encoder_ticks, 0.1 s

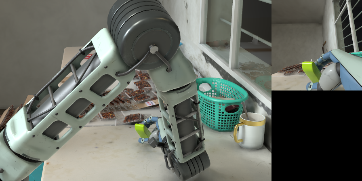R joints 16 40 35 128 80 73 -118, 630 232 59, -61 68 -42, 36 70 62, 36, tips 11 15 104, 19 64 105, 5 65 105, -9 35 49, -18 34 45. Camera 475 -950 562, 11 95 -30, 99 -11 0
2235,2498,2450,3500,2962,2875,709,36,11,15,104,19,64,105,5,65,105,-9,35,49,-18,34,45

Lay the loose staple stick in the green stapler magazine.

2235,2498,2450,3500,2962,2875,709,53,12,6,104,19,72,106,5,72,105,-9,34,51,-18,33,47
